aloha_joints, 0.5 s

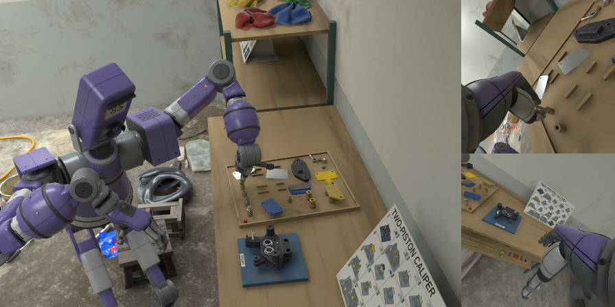R joints 129 42 -65 111 -89 82 -156, 481 -54 1089, 0 1 -100, 67 74 1, 96, tips 15 -12 123, 21 106 124, 4 106 125, -13 107 122. L joints 39 120 -39 128 101 -92 159, 182 459 880, -22 -16 -96, 79 -61 -8, 6, tips 15 -31 125, 15 -62 126, 6 -43 75, -10 -40 66. Torso joints 344. Base. Camera 1479 -371 2014, -71 43 -55, 56 83 -7
[0.682, 2.098, -0.685, 2.234, 1.755, -1.614, 2.783, 0.07, 0.015, -0.031, 0.125, 0.015, -0.062, 0.126, 0.006, -0.043, 0.075, -0.010, -0.040, 0.066, 2.259, 0.734, -1.129, 1.943, -1.545, 1.425, -2.717, 1.00, 0.015, -0.012, 0.123, 0.021, 0.106, 0.124, 0.004, 0.106, 0.125, -0.013, 0.107, 0.122, 0.344, 0.000, 0.000, 0.000]

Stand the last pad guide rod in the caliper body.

[0.672, 2.085, -0.687, 2.232, 1.743, -1.608, 2.793, 0.04, 0.015, -0.034, 0.124, 0.016, -0.057, 0.126, 0.006, -0.043, 0.075, -0.010, -0.040, 0.065, 2.259, 0.734, -1.129, 1.942, -1.545, 1.425, -2.717, 1.00, 0.015, -0.012, 0.123, 0.021, 0.106, 0.124, 0.004, 0.106, 0.125, -0.013, 0.107, 0.122, 0.344, 0.000, 0.000, 0.000]
